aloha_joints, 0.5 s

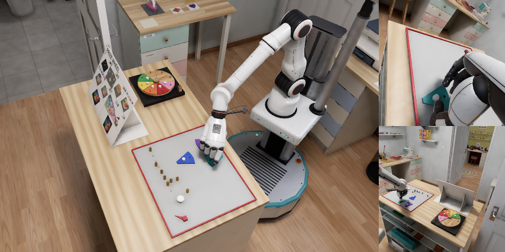R joints 20 9 125 50 39 -109, 563 -55 33, 3 1 -100, 86 50 3, 20, tips 24 38 155, 25 96 156, 9 62 105, -14 57 93, -30 56 84. Torso joints 464. Base. Camera 1360 394 1267, -52 -40 -75, -65 75 5
[0.353, 0.154, 2.188, 0.875, 0.680, -1.897, 0.14, 0.024, 0.038, 0.155, 0.025, 0.096, 0.156, 0.009, 0.062, 0.105, -0.014, 0.057, 0.093, -0.030, 0.056, 0.084, 0.464, 0.000, 0.000, 0.000]

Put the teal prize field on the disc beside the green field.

[0.354, 0.165, 2.199, 0.909, 0.668, -1.931, 0.09, 0.024, 0.043, 0.155, 0.025, 0.092, 0.156, 0.009, 0.062, 0.105, -0.015, 0.057, 0.093, -0.030, 0.056, 0.084, 0.464, 0.000, 0.000, 0.000]
